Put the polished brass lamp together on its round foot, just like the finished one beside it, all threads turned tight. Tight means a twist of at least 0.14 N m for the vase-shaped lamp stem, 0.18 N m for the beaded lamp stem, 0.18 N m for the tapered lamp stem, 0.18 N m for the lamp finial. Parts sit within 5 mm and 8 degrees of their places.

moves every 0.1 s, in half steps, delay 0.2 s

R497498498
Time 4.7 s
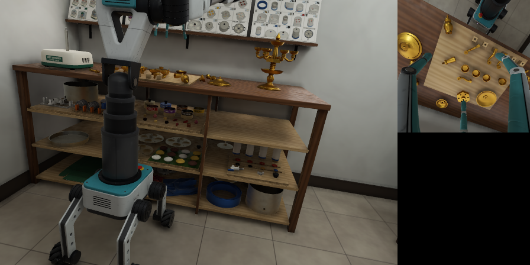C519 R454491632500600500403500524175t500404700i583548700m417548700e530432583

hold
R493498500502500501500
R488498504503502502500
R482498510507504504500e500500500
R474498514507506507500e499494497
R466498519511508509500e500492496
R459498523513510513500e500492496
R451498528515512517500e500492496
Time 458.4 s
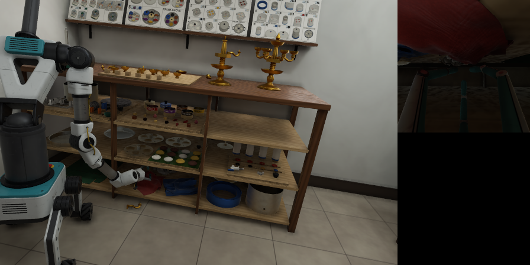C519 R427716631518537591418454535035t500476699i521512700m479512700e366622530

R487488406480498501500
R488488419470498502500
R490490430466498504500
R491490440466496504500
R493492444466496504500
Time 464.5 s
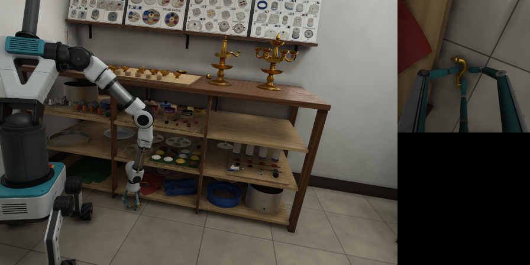C519 R419750583499599514467513406031t500478699i518510698m480511700e437591554

Ri502501502
hold
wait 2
Rt500504500i497498500m504498500
R499496502499502502500t500507498i491494497m510494497
R499496502496502502500t500517494i478487491m522487491
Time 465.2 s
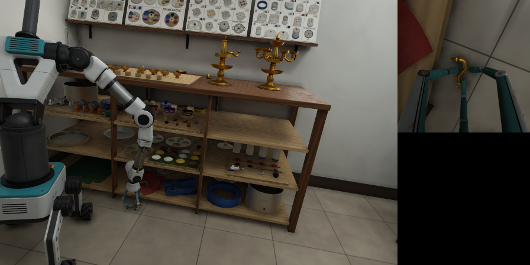C519 R419749584499599514468512406029t500480699i519511700m482510700e438590555

R498496499493500503500t500526490i466481484m532481484
R499498494493498503500t500518494i479488491m520489491
R497500491491498503500t500493504i512505505m488506505
R496502483488500504500t500491505
R496504473486500503500t500490505
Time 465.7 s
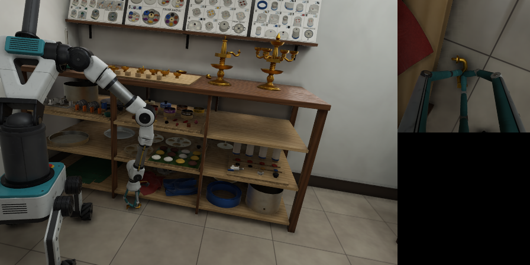C519 R419749583497599510467508406002t500488696i504503695m495502695e438589558

R496504466485500505500t500495503
R496500462486498503500
R495496456488498504500t500501500
R494498446488498504500t500504499
R492498442488500504500t500506498
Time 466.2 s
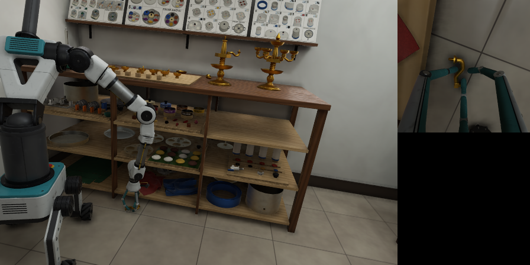C519 R417749575493600499468497405028t500475702i516509699m484509699e438588563

R492498442489500502500t500507498
R491498447491500503500t500506498
R494498451492500502500
R494498458493500503500
R494496465493500503500
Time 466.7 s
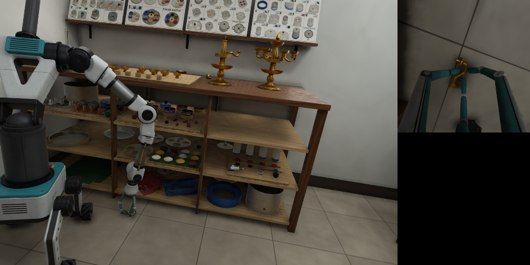C519 R416749564491599493468490406023t500483700i516509699m484509699e438588562

R496496473
R496496483497500501500
R498498489497500501500t500499500
hold
hold
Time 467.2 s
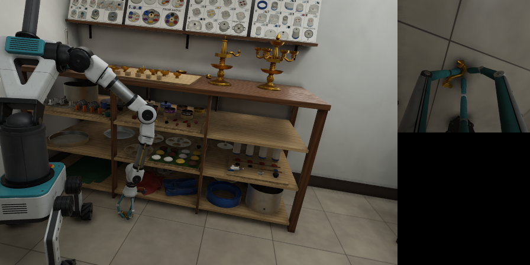C519 R414749558490599489468487406023t500483699i516509699m484509699e438588562

hold
hold
R501496498t500496500i503502500m497502500
R501492498
R500478500501510498500
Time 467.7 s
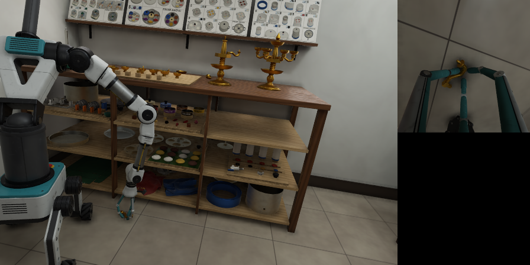C519 R414749558490599489468486406025t500481700i516509699m483509699e438588562

R497466501501524498500
R494466506502548497500t500501500
R486476510502570497500
R481492514503584499500
R483504515503586499500
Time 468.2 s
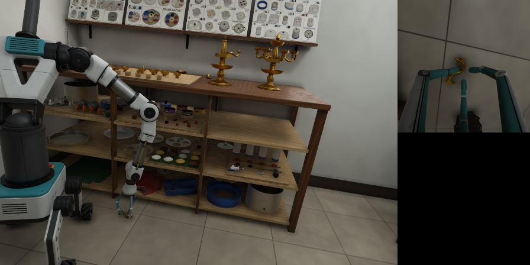C519 R413744560488599493441487420030t500479700i519511699m481511699e442584558

R488518511503564499500
R493528507503536499500
R496526502502514501500
R497516501
hold
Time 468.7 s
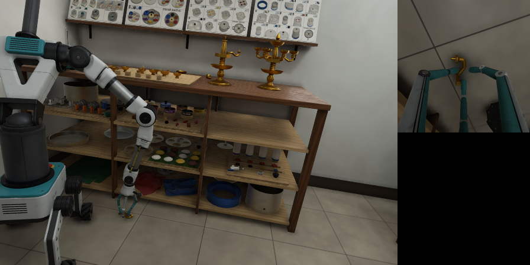C519 R410748562487599499417488446030t500479700i519511699m481511699e440588548

hold
R500498500
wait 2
R500504500t500505500i496498500m504498500
R502508501
Rt500505500i496498500m504498500
Rt500504500i496497500m504498500
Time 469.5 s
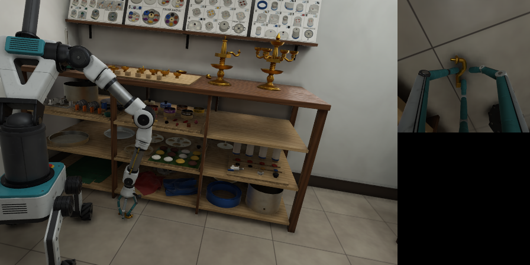C519 R411749563487599499416488446024t500483699i516510699m484510699e439589548

Ri496497500m504497500
Rt500504501i496497500
Rt500499501i495497500m504497500
Ri495496499m504497500
Rt500498500i495495499m504497500
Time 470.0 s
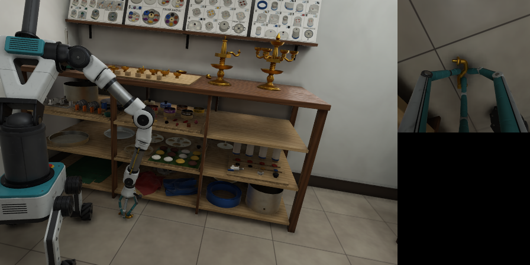C519 R412749563487599499416489446016t500485699i512508700m489507699e439589548

Ri495495499m500499500
R495506497m499500500
Rt500499501i496496500
Ri495496500
Rt500498501
Rt500502500i495495497m505497498
Rt500507498i489492494m511493496
Rt500512496i484489491m516491493
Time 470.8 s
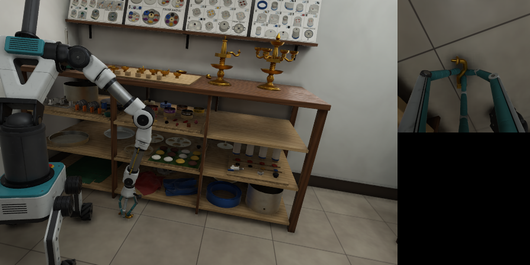C519 R411749563487599499416489446012t500483699i506505701m490506700e439589548

Ri487489493m513492494
Ri488490494
hold
R495502497
R495500497
R495498497
R495496497
R495494497
R497492498
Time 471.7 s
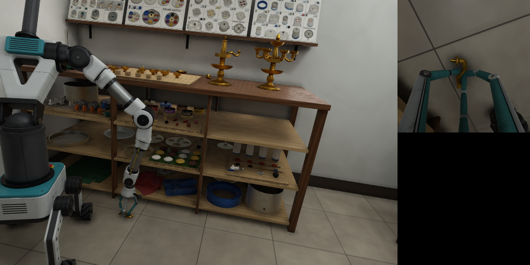C519 R411750562487599499416488446006t500484698i503504699m494504698e439590548

R500488500
R500486500
R500482500
R501480498
R501476498
